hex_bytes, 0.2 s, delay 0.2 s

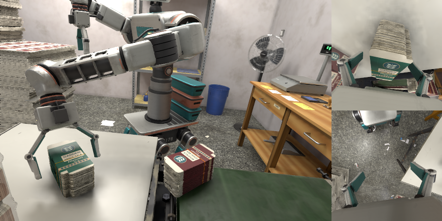R -396 127 965, 0 100 0, 53 0 -85, 144. L -237 376 431, 34 87 -37, 73 0 68, 144. Camera 413, 3 38 92, 100 -9 0

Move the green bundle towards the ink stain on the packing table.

800800800800800800000800800800800800800473
